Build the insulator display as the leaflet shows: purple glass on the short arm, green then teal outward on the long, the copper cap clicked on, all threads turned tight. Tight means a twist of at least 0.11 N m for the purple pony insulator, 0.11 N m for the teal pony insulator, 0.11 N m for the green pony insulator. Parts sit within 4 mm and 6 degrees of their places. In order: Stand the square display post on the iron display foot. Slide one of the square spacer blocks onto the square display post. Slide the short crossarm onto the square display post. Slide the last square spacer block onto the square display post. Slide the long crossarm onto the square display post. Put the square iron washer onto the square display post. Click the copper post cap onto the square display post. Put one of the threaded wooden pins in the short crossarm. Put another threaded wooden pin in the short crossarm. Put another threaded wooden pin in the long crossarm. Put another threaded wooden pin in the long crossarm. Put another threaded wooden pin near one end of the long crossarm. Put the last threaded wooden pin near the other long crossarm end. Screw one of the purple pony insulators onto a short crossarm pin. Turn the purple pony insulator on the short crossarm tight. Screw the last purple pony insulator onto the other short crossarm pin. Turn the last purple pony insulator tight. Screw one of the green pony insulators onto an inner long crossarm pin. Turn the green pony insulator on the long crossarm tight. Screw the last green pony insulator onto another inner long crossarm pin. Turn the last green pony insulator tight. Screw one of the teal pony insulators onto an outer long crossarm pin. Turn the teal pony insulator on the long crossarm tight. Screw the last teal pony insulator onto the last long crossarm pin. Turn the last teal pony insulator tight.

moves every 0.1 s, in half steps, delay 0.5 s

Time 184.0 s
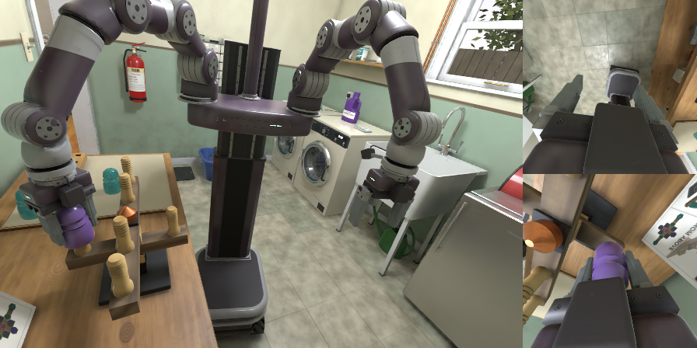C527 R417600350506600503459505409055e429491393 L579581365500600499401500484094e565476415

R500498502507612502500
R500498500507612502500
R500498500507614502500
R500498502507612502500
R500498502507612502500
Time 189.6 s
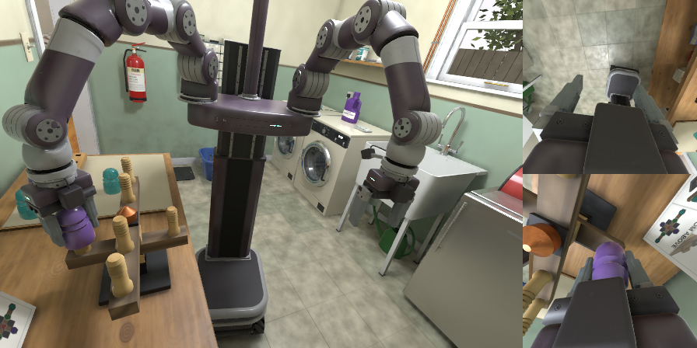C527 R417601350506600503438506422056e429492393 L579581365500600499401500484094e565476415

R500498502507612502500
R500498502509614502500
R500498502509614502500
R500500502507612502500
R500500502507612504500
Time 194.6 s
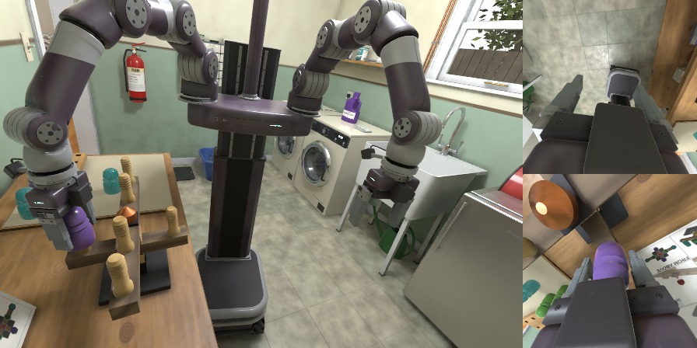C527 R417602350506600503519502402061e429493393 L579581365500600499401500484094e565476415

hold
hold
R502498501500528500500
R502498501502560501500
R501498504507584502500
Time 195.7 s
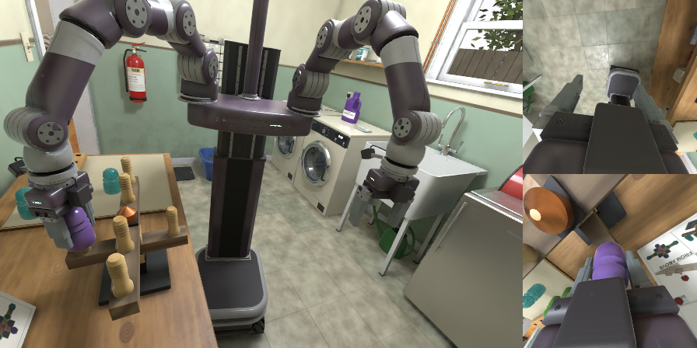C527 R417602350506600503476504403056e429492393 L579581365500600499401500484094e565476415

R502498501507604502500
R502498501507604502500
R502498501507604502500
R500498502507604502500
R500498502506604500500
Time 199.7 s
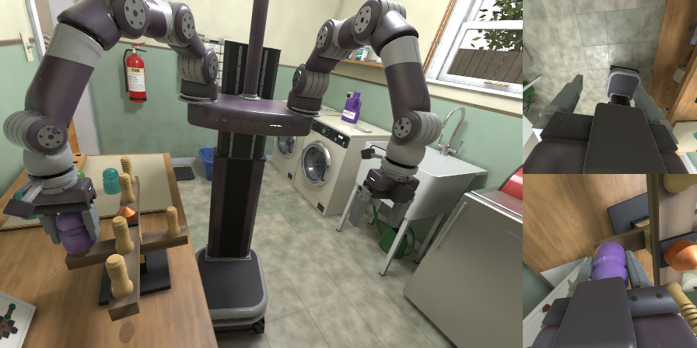C527 R417603350506600503596493529056e429493391 L579581365500600499401500484094e565476415

R500498502500498500500
hold
R500492502
R500466502500506500500
R498436500500510500500
R496422501500508500500
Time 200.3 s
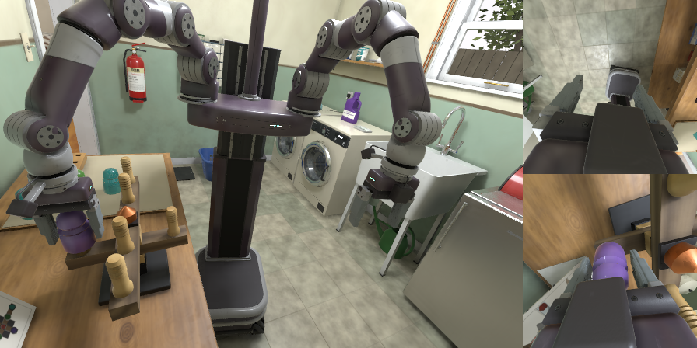C527 R417603350506600503594493533072e429493391 L579581365500600499401500484094e565476415

R497422503
R497422505500498500500
R493428514500490500500
R481456556498462500500
R470488602498432500500
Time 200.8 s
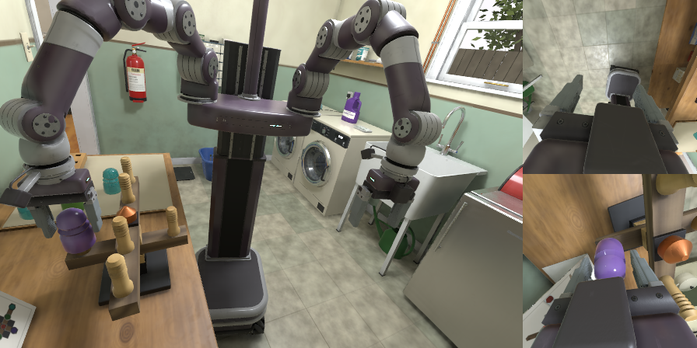C527 R416594350506600503595493529072e429485395 L579581365500600499401500484094e565476415

R462508621498420500500
R453518623499416502500
R445524617499416502500
R438526613498414500500
R429528604498414500500
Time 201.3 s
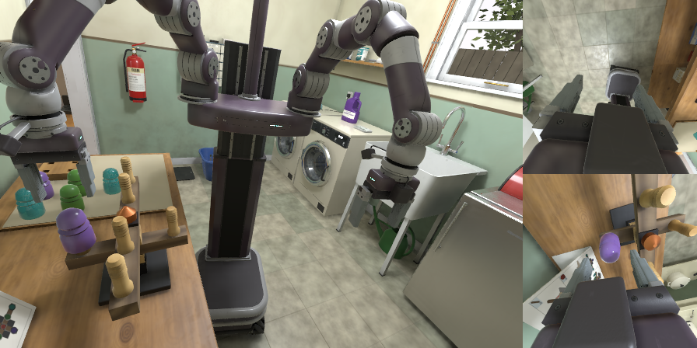C527 R413578358505600502588494547072e428471405 L579581365500600499401500484094e565476415

R420532599498414500500
R411534590498414500500
R403536582498414500503
R399536573498414500500
R394538562497416503500
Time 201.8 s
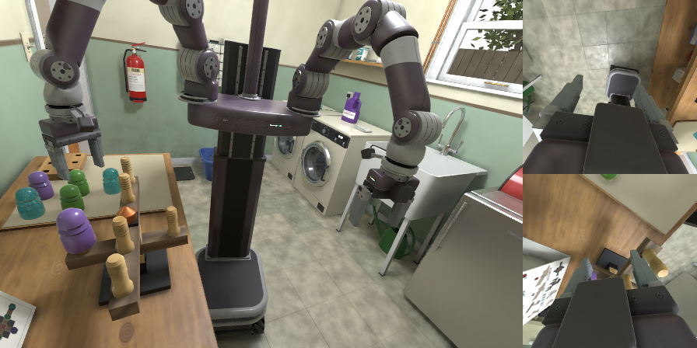C527 R398584389503600502526497596072e417468418 L579581365500600499401500484094e565476415

R388540553497416505500
R386540545499416504500
R385542535499418504500
R391544527499424504500
R416542519499440504500
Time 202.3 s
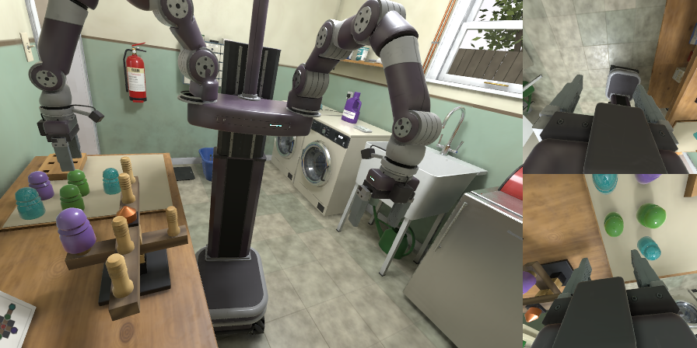C527 R369595412503600500440501580075e398478429 L579581365500600499401500484094e565477415

R441538511499454504500
R470520505499476504500
R491504504
hold
hold
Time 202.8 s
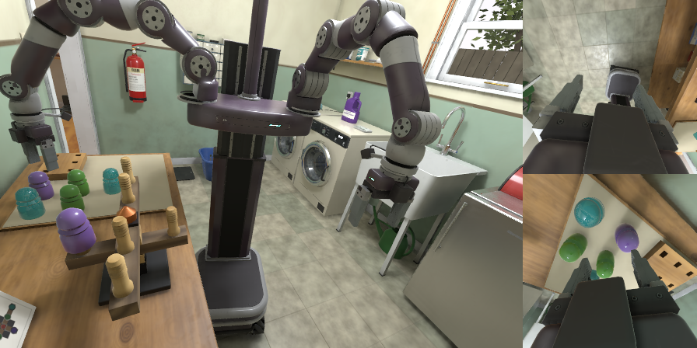C527 R341606420502600500403502524075e383498435 L579581365500600499401500484094e565477414

R503524505500498502500
R505550511499498504500
R504562509
R503562503
R502556501
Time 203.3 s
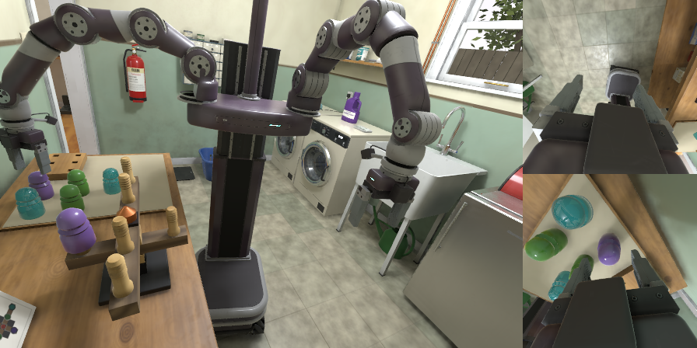C527 R336610421500600500400500509075e381503436 L579581365500600499401500484094e565477414

R502546501
R502524501
R500504502
R500498502
hold
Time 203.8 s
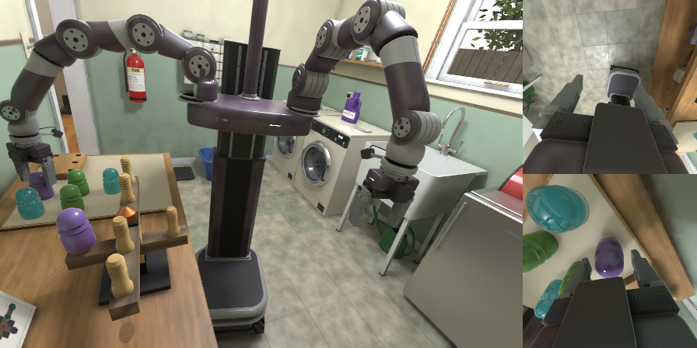C527 R336625422499600500400499508075e380516436 L579581365500600499401500484094e565477414

R500498502500500500460
R500498502500500500460
R502498501500500500460
R502496501500500500490
R502492501500498500490
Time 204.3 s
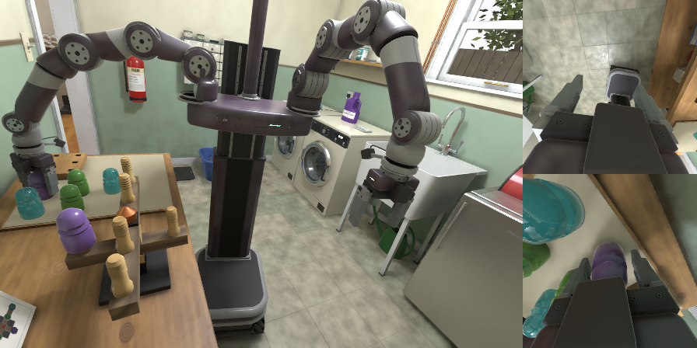C527 R336630422499600500400499508075e380519436 L579581365500600499401500484094e565477414

R506464499500494500490
R513430495500488502500
R536406487500472500500
R561396479501454498500
R577398470501444498500
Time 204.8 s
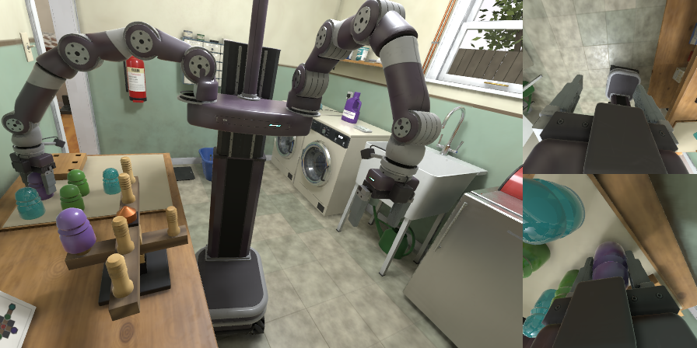C527 R336630422499600500400499508056e380519436 L579581365500600499401500484094e565477414

R586406464501442496500
R592416463501440496500
R597420461501438496500
R599424461501440496500
R601428460501440496500
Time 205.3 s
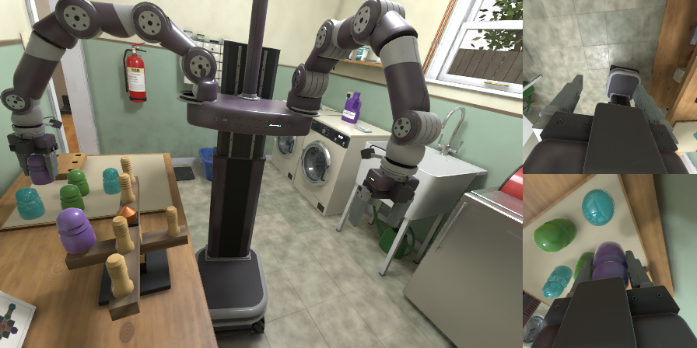C527 R351605416498600500405498470056e387493432 L579581365500600499401500484094e565477414

R605432457501436496500
R607436457501436496500
R609440456499436496500
R611444456499436496500
R611448456501438496500
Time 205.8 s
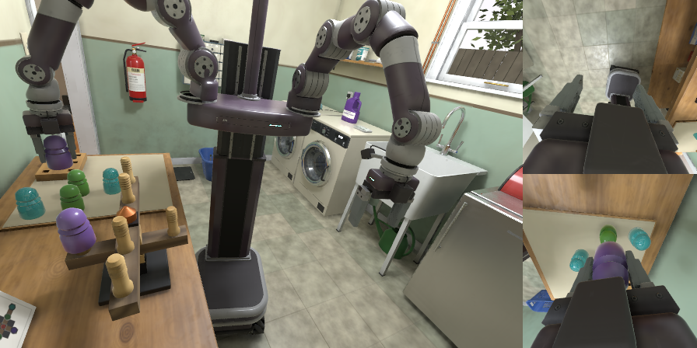C527 R377584404500600501437501423056e406470427 L579581365500600499401500484094e565477415

R614452455501436496500
R616458454499436496500
R616464452499434496500
R615472450499434494500
R618484452498436492500
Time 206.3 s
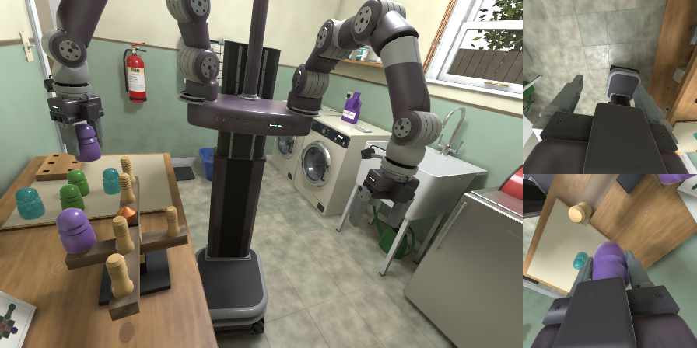C527 R407570392500600503492503400056e428457425 L579581365500600499401500484094e565476415

R618502452498436490500
R612520453495436489500
R597548459495440489500
R574574467496446493500
R545578481497458495500
